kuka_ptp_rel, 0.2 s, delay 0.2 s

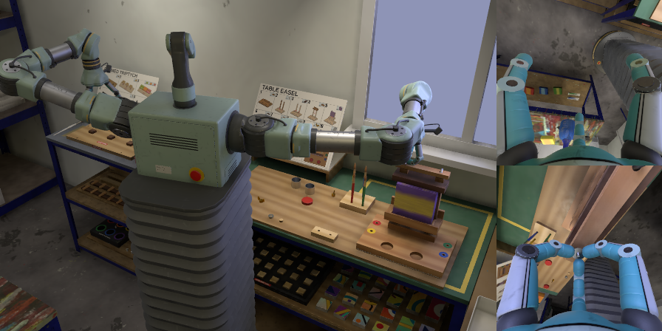R joints 100 89 -92 87 -131 120 -29, 353 -623 315, 1 0 -100, -97 24 -1, 15, tips 0 -17 133, 13 7 132, -13 7 132. L joints 37 113 -18 125 -102 118 -75, 243 459 441, 0 0 -100, 48 -88 0, 142, tips 0 82 147, 71 -41 147, -71 -41 147. Torso joints 465. Base. Camera -1136 -600 1131, 81 29 -50, 32 -95 -3

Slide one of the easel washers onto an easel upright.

R: PTP_REL {A1 -0.05, A2 0.01, A3 0.01, A4 -0.03, A5 0.04, A6 -0.07, A7 0.00}
R: GRIP(0.6)
